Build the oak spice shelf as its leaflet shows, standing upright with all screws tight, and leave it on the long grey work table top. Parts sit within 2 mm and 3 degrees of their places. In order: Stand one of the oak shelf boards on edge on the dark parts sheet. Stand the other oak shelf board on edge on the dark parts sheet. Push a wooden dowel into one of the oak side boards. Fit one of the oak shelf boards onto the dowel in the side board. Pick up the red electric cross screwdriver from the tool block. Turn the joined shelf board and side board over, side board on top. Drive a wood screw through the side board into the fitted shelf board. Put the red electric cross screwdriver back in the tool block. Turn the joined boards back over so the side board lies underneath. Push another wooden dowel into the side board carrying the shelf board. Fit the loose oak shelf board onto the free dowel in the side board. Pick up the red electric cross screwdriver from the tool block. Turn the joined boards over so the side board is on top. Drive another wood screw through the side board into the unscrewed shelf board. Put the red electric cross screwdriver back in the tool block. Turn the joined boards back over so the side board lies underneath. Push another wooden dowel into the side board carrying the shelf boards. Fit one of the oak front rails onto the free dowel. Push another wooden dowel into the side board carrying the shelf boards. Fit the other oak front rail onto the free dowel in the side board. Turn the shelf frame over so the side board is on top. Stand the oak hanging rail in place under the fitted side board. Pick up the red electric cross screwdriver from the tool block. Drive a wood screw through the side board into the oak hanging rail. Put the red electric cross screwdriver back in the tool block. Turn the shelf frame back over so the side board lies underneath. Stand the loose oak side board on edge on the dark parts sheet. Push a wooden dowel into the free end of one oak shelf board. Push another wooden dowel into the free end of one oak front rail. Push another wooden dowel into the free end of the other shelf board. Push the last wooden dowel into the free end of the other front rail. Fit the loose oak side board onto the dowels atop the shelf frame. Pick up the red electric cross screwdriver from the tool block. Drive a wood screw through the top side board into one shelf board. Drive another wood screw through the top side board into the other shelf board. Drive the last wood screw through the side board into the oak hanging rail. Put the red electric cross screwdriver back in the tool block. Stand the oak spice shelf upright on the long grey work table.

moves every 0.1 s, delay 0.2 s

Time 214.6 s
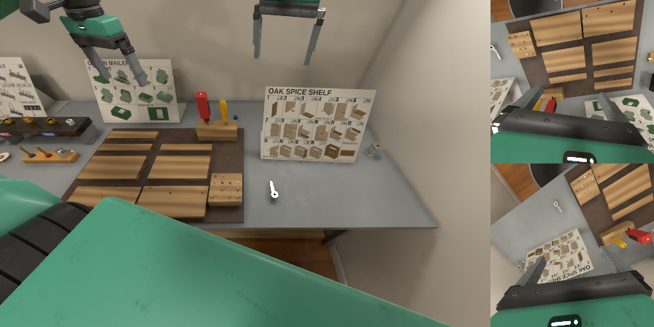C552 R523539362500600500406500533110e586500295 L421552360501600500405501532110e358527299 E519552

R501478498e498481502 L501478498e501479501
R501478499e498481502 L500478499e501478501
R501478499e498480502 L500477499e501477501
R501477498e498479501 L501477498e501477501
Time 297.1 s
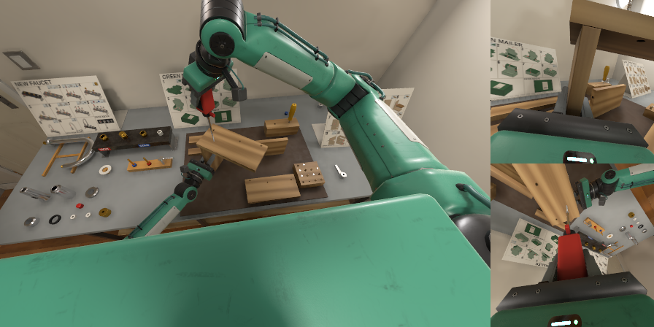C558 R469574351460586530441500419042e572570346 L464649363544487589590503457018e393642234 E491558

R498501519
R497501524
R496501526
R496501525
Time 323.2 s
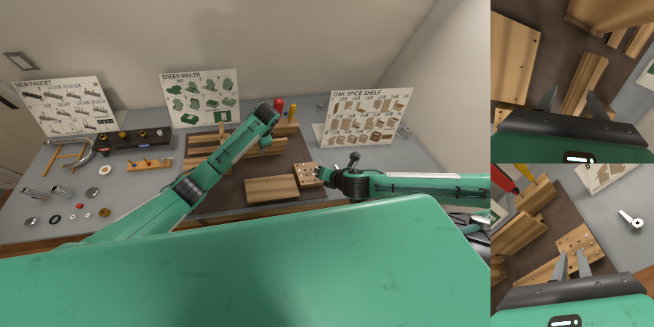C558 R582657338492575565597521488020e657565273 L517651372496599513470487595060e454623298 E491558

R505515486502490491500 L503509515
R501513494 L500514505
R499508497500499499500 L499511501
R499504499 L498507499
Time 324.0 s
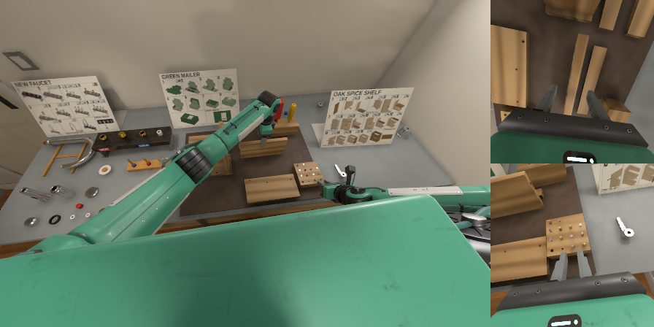C558 R586664330491574566599500513020e658565271 L520656381496600498485501599060e460604311 E491558

R498504507 L498503499
R497508513 L498507498501501499500
R497511517 L497512498
R497511517 L497519498
R497511514 L498524498
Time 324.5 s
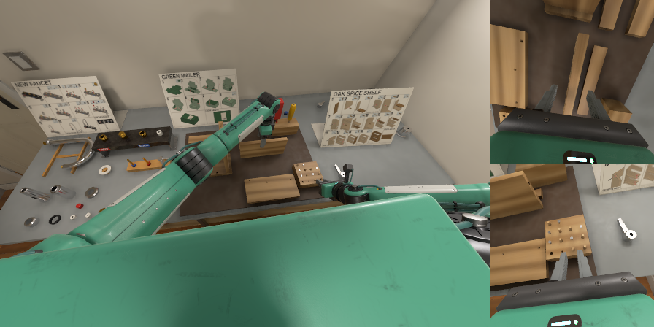C558 R585667333491574566599500513020e657567273 L519658381496600499485500599060e460605311 E491558

R498511509 L498526498
R499510503 L498525498501500500500
R499508500 L498519499
R499505499500500500480 L498512499e504496501
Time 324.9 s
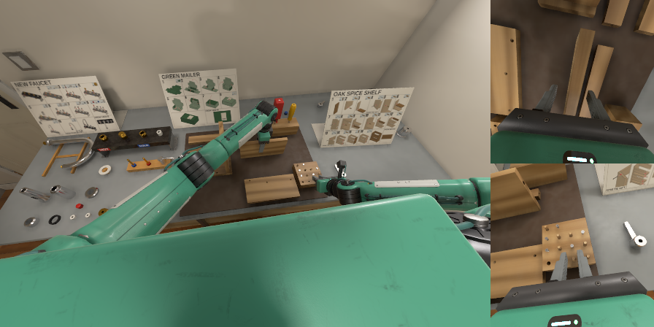C558 R584672339491574566599500513020e655572277 L519668381497600499486500599060e461607309 E491558

L498506499e502495503
L498503499
hold
hold
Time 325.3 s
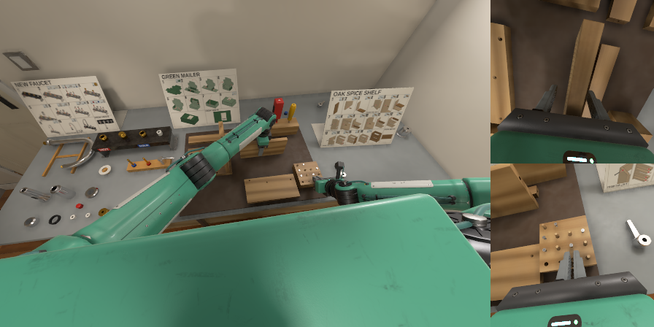C558 R584674340491574566599500513006e655573278 L518674381496600500486500599060e462607309 E491558

L499498498500500500460
L499498498500500500460
L499499498500500500460
L499499499500500500472
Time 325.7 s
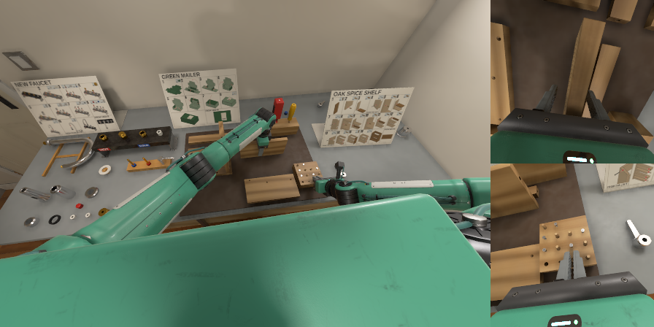C558 R584674340491574566599500513006e655573278 L518674381496600500486500599049e462607309 E491558

hold
hold
R499500499
hold
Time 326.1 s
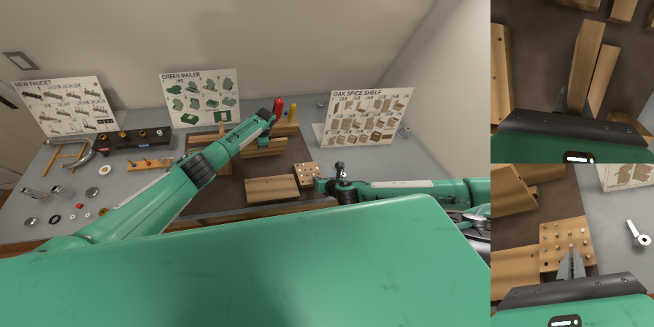C558 R584674340491574566599500513006e655573278 L518674381496600500485500599018e463607309 E491558

hold
R499495499 L499487498
R499490499 L499473498
R499482499 L496455498
R497478498 L493443497
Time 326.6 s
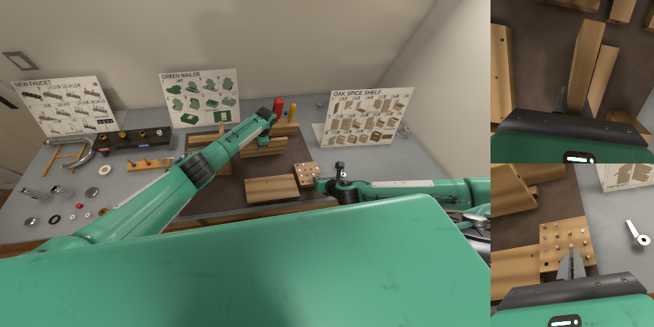C558 R584673340491575566599500513006e655573277 L518671381496600500486500599018e462607309 E491558

R489479498500499500500 L489436495501499499500
R477484499500498500500e497502510 L486435494501498499500e475483514
R458492500501497500500 L484436496504496499500e467475519
R443498500501496500500 L484436498508492499500e464470519
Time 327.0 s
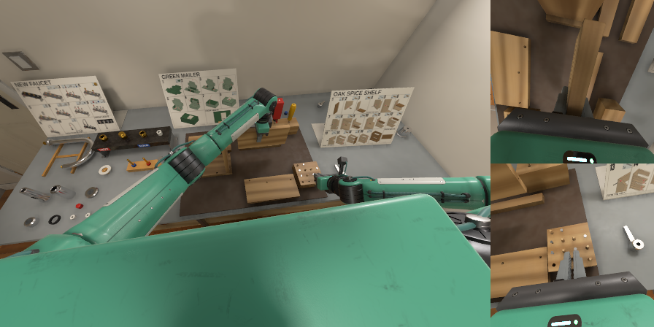C558 R582666340491575566599500514006e656569276 L515648380497600501485498599018e454605312 E491558

R435502499500496500500 L484436498512488499500e466473515
R434501498500496500500 L484434498516484498500e469472513
R435501498500496500500 L484434498519481498500e466461514
R436501498500496500500 L483434498521481498500e463448515
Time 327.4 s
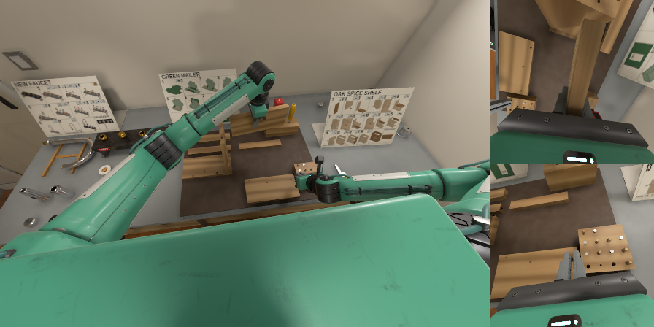C558 R558665340487574565598500520006e649581288 L509622379497599515472485595018e439595318 E491558

R435501499500496500500 L477441497521481497500e460447511
R435501499500495500500 L469451494521481495500e457456504
R435501499500495500500 L456470490521482492500e445476493
R435501498500496500500 L444486485521484490500e436499482
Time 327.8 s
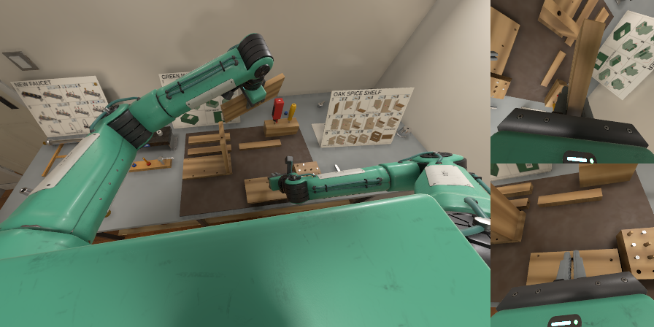C558 R530666340483575564597500525006e631598304 L500597378492590542446461574018e423577324 E491558

R434501498500496500500 L438495482522485489500e434515473
R435501498500496500500 L437495481522485489500e436520467
R436501498501496500500 L438495482522486488500e441518462
R436501498501495501500 L439495482521486488500e441519456
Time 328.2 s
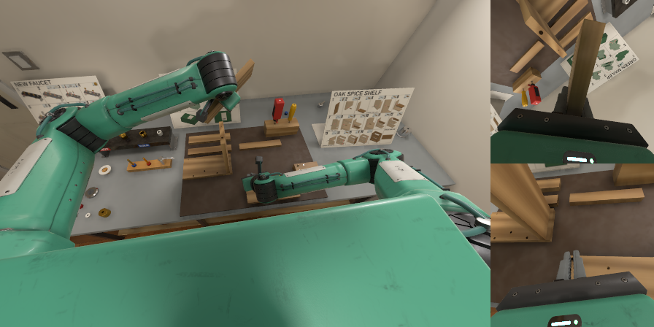C558 R503667339479575563595500532006e608610316 L478592372491574567425451544018e399574317 E491558

R436500499500495501500 L439495481521487487500e444519449
R437500499500496500500 L439495481522488487500e447523441
R437501499500497500500 L439494481523490486500
R441502501 L440496481522492485500
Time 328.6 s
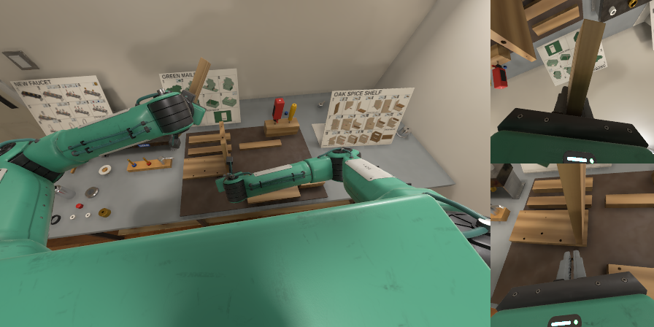C558 R476668339475574562593500537006e583617322 L452590364489551585410458513018e374582298 E491558

R455505508 L445503482522493484500
R472508514 L452514484523494484500e469506428
R487508515 L462530486521496485500e480508437
R496506512 L470542488518498487500e489510448
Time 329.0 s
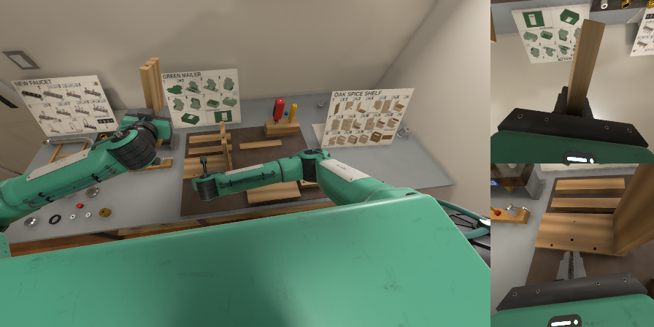C558 R454670342474575561592500539006e561619323 L427591357486524596402480491018e355588268 E491558

R500503507 L474550489512499491500e495509461
L476549489506500496500e497504472
L481538491e498502483
L487523494e499501491
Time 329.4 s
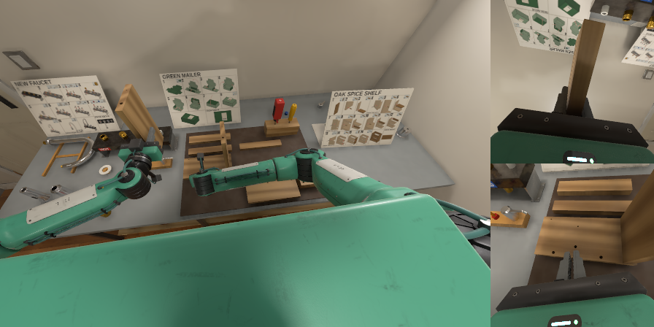C558 R451673346474575561592500539006e557619323 L413609353486504599401499486018e349592244 E491558

L495510497e500501497
Le501501500
hold
R502500499
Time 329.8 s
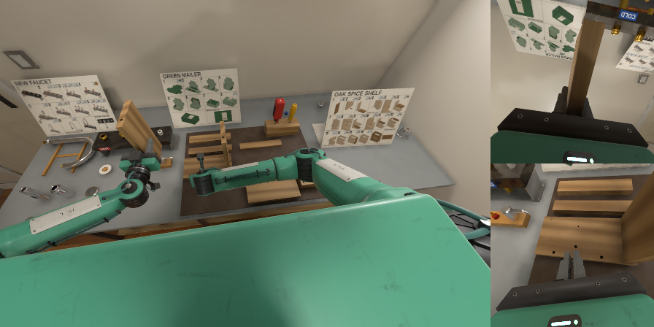C558 R451672347474574561592500539006e557619323 L409619351486504599401500486018e348592239 E491558

hold
L501498499501500500500
R502499499
R503499499
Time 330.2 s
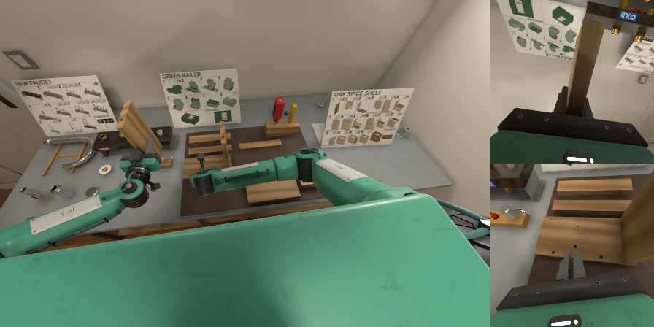C558 R451673346474574561592500539006e557619323 L409619351486504599401500486018e348592239 E491558

hold
hold
hold
R500500503
R499500508
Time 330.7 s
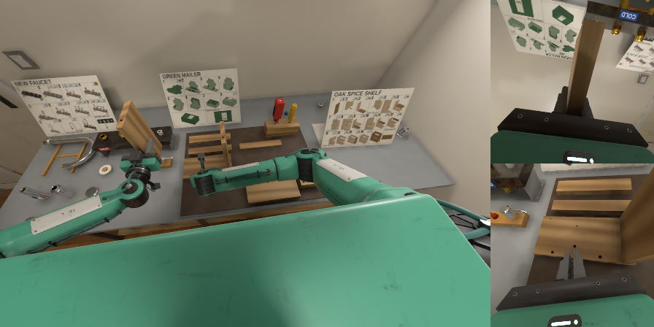C558 R451673346474574561592500539006e557619323 L408619351486504599401500486018e348592239 E491558

R498499514
R497499517
R497500516
R497502512
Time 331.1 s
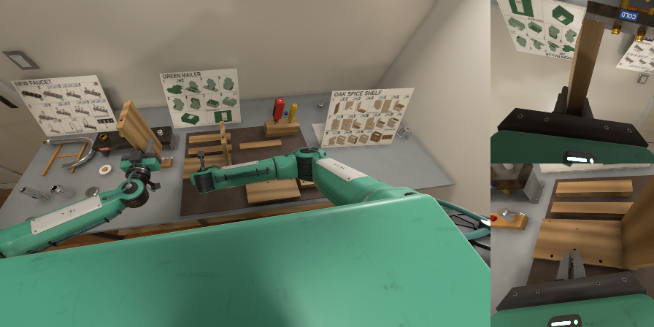C558 R451673350474575561592500539006e557618324 L408619351486504599401500486018e348592239 E491558

R499504507
R500505502
R501506499
R501505498
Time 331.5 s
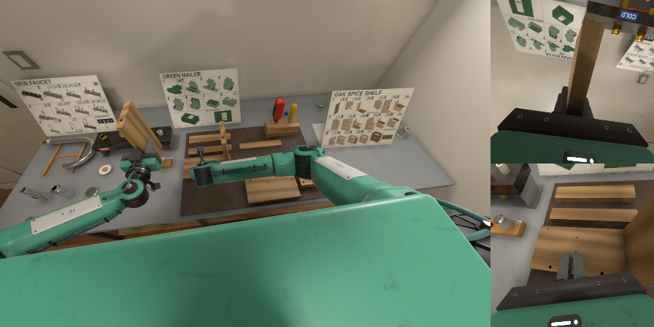C558 R449674356474575561592500539006e555617324 L409619351486504599401500486018e348592239 E491558

R501504499
R501503499
hold
L501498499
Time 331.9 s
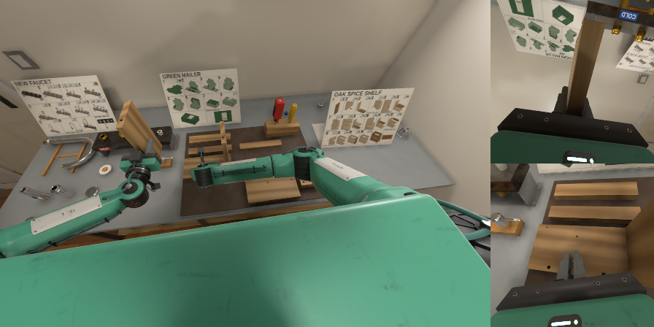C558 R449677356473574561592500539006e555618324 L409619351486504599401500486018e348592239 E491558

hold
hold
hold
R501498499500500500510
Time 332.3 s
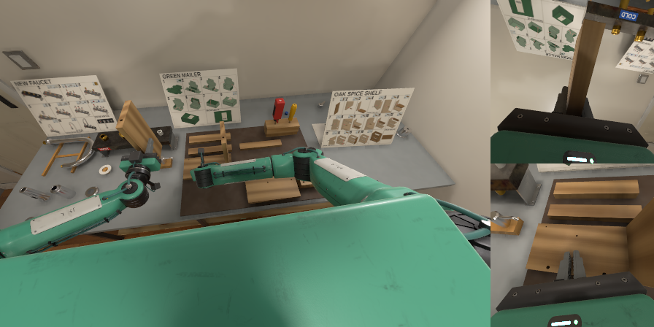C558 R449678356474575561592500539006e555618323 L408619351486504599401500486018e348592239 E491558

R501498500500500500508
hold
hold
R502497499
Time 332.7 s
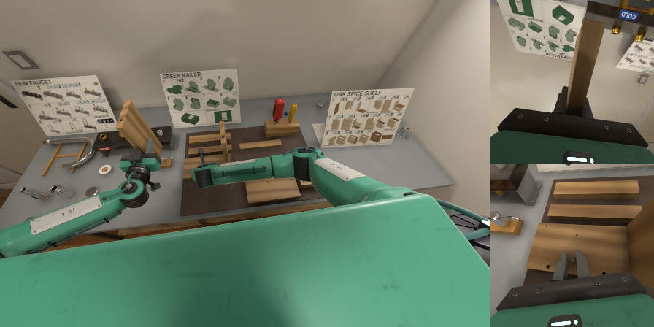C558 R449678356474575561592500539014e554618323 L408619351486504599401500486018e348592239 E491558

R502494499
R501491499
R501487499
R501485498
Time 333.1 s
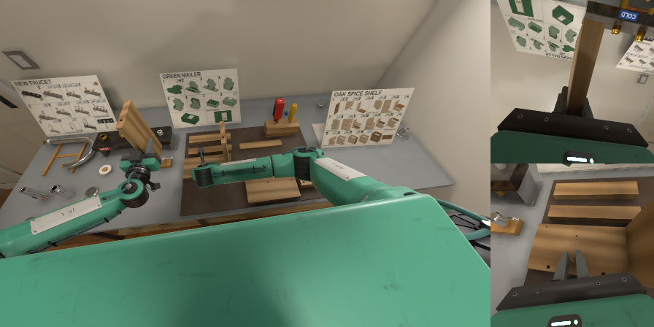C558 R449677356474575561592500539014e555617324 L408619351486504599401500486018e348592239 E491558

R501490498
R501495499
hold
R501498500500500500486
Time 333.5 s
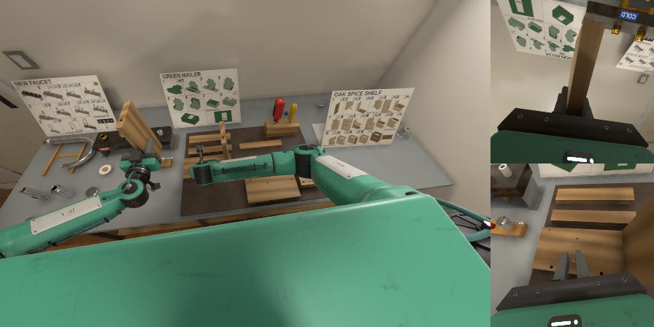C558 R449672356474575561592500539014e555616325 L408619351486504599401500486018e348592239 E491558

hold
hold
hold
R501500499
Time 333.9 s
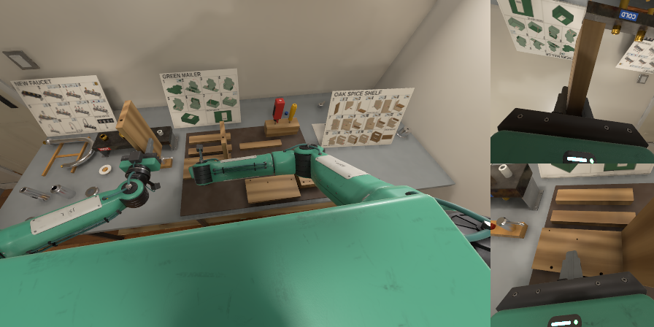C558 R449672356474575561592500539000e555616325 L408619351486504599401500486018e348592239 E491558

R501502498
R501506498
R502509499
R502510499
R501508499
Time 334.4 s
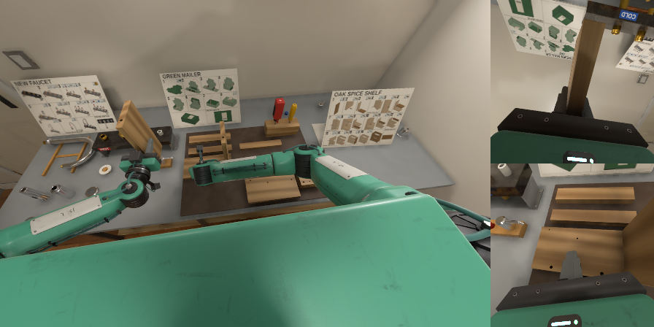C558 R449673356474575561592500539000e555616325 L408619351486504599401500486018e348592239 E491558

R501507499
R501509499
R501510499
R501510499
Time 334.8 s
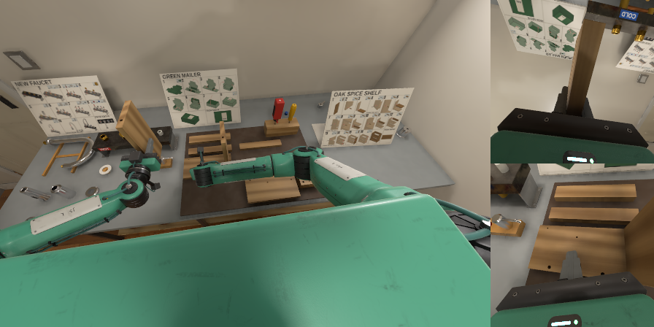C558 R449675356474574562592500539000e554617324 L408619351486503599401500486018e348592239 E491558

hold
hold
R501505499
R501501499
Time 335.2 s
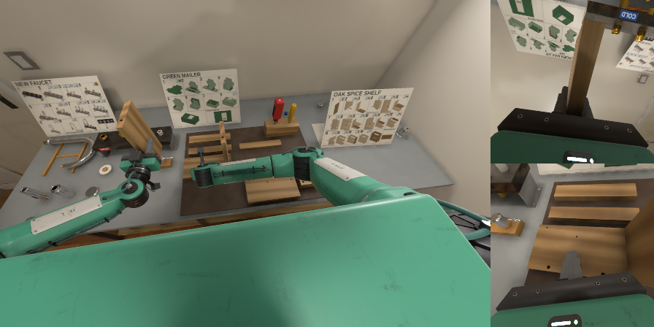C558 R449676357474574562592500539000e554618324 L408619351486503599401500486018e347592240 E491558

R502494497
R504487492
R511481479500501501500
R518480466499503503540
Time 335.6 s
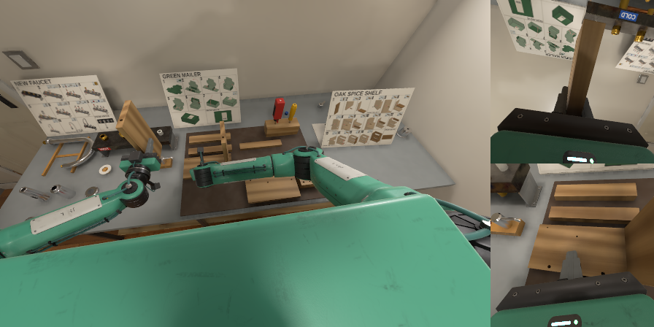C558 R449675355474575561592500539000e555617324 L408619351486504599401500486018e348592239 E491558

R527482460495512509540
R533484460492521515540
R536487460490527519540
R538487464489530520535
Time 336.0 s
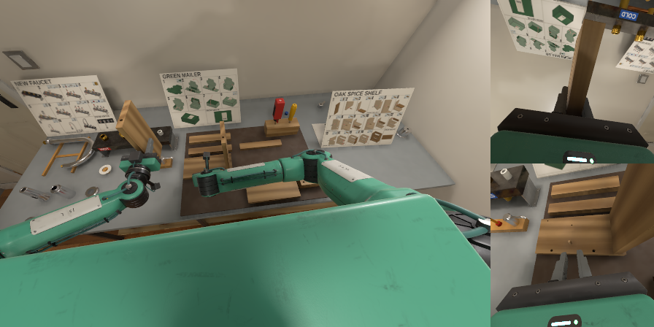C558 R458667342474575561595510528030e562620322 L409619351486503599401500486018e348592239 E491558

R540486479489532521500
R541485496490532521500
R542484514490532521500
R542483526490533520500
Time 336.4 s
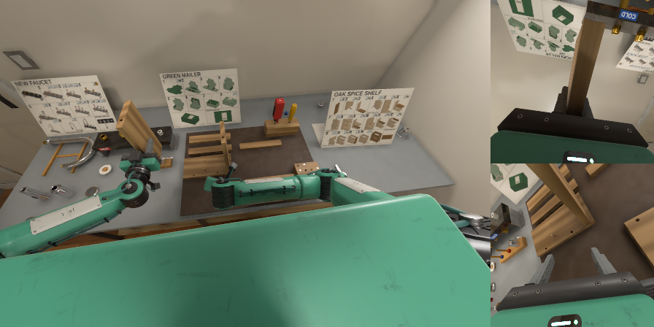C558 R473662330477577559590540483075e575631310 L408619351486503599401500486018e348592239 E491558

R542483531491533520500
R542483531492532520500
R542482530492532520500
R542482530492532520500
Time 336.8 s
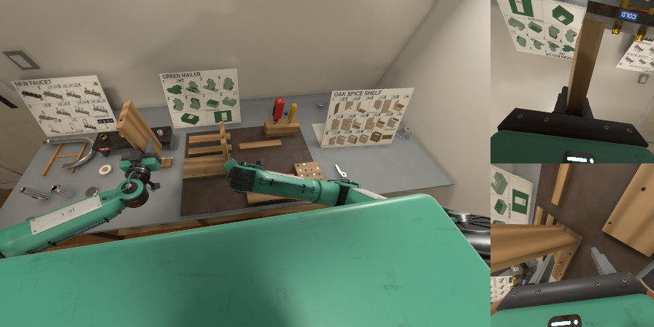C558 R490655341481580558556557440075e589634300 L408619351486504599401500486018e348592239 E491558

R543483530492533519500
R542482530492533519500
R542482531493533519500
R542482531494533519500
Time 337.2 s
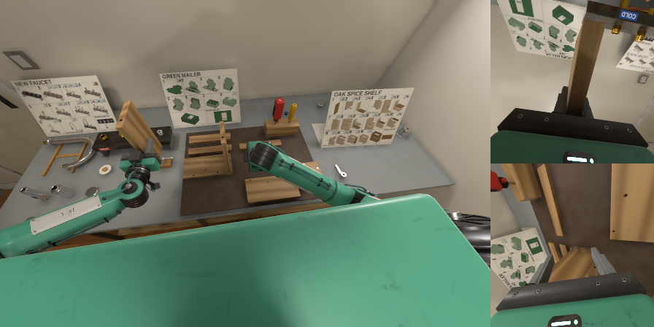C558 R508647354485582555503557418075e597636293 L408619351486504599401500486018e347592239 E491558

R542483530493533518500
R541482530493533518500
R538483532494533518500
R534485535495534518500
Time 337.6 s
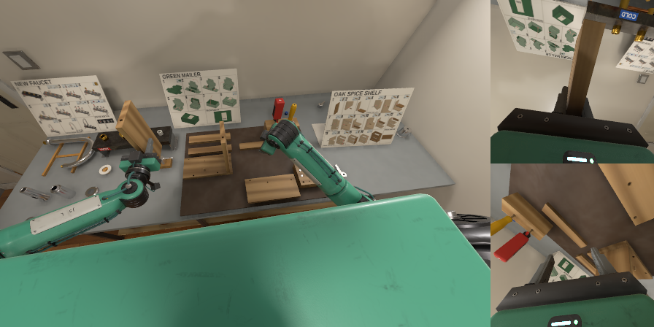C558 R525640368488584553449541424075e598637289 L408619351486504599401500486018e347592239 E491558

R526488542495534517500
R518490548495533516500
R514491552496529514500
R513492553497524512500
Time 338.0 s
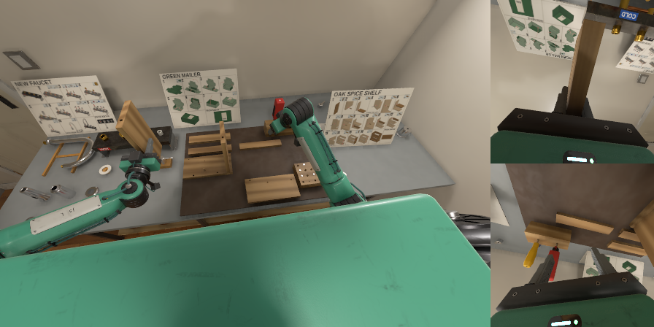C558 R538634385491586551411516458075e590639292 L408619351486504599401500486018e347592239 E491558

R513492554499515507500
R512492552500507503500
R509497540
R505504526
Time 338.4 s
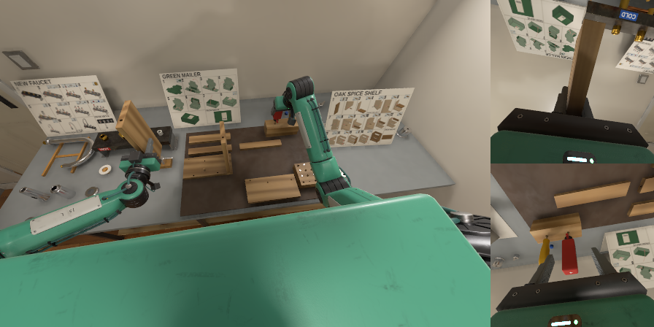C558 R544631407493587549401500486075e579634305 L408619351486504599401500486018e348592239 E491558

R502507514
R500505506
R500502502
hold
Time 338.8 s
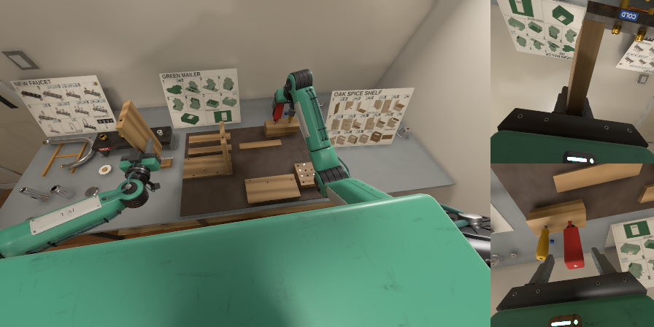C558 R545633418493587549401500487075e577628312 L408619351486504599401500486018e347592238 E491558

hold
hold
R501501500 L518508499499500500500
R500504501 L536518498498500499500
R500509504 L548526498495500499500e525538525
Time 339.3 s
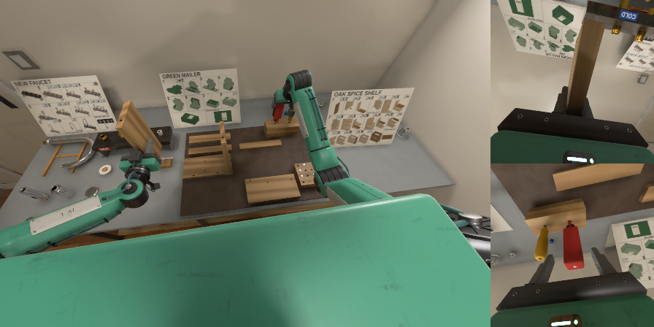C558 R545634418493587549401500487075e576628312 L408619351486504599401500486018e348592238 E491558

R500513507 L551528498493500499500e528538526
R500519511 L553529497493500499500e532538526
R499524513 L553530497493500499500e535538524
R499525513 L553530497492500499500e538536522
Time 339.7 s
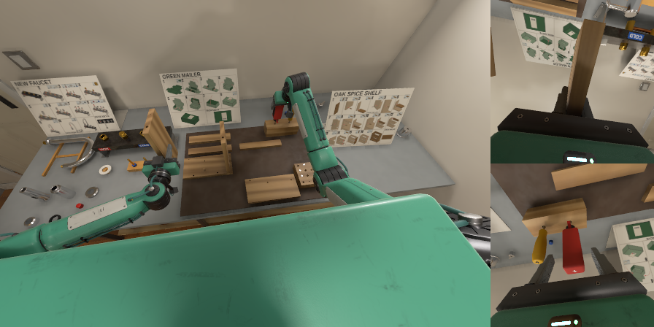C558 R545638420493587549401500486075e576628312 L425629351486511598401500486018e357606247 E491558

R499522511 L549529497492500499500e537532519
R499514508 L531523500e525520512
R499507504501499500460 L511517504499501499500e511508506
R499501500501499500460 L500511504
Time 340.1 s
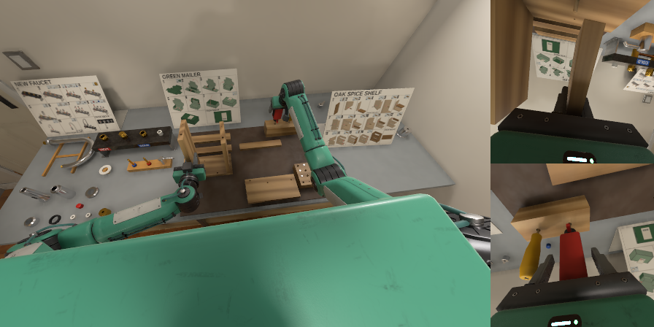C558 R544648426493587549401500486075e573628313 L447643350486522597401500485018e372622256 E491558

R499499498500500500460 L498507502
R501499498500501500460 L499502501
R501499499500500500490 L500499500
R501499499500500500490
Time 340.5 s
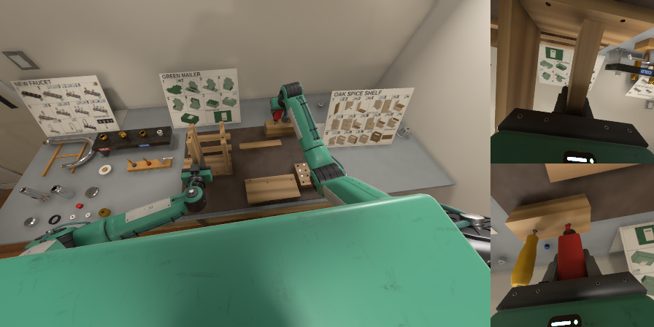C558 R543650428493587550401500486041e573627313 L450649352487523596401501486018e375624257 E491558

R501499499500500500490
hold
hold
hold
hold
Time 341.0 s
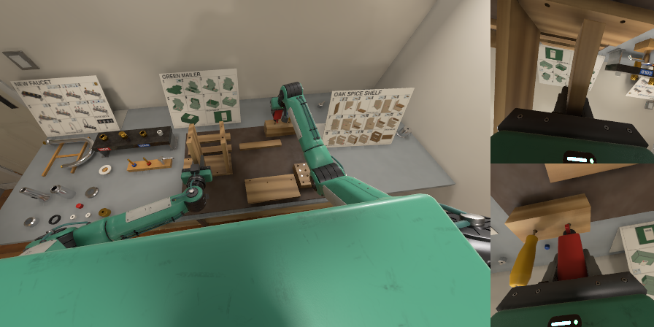C558 R543650428493587550401500486042e573627314 L450649352487523596401501486018e375624257 E491558

L502498499
hold
hold
hold
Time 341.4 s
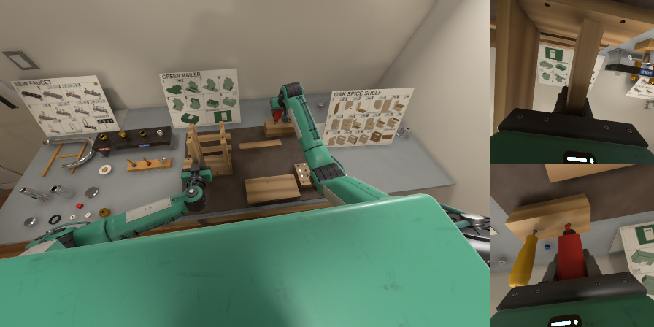C558 R543650428493587550401500486042e573627314 L450649352487523596401501486018e375624257 E491558

R501494499 L500499503502499501500
R501488499 L499499508505499501500
R501477499 L498500513508500501500
R501468498 L497501516510500501500
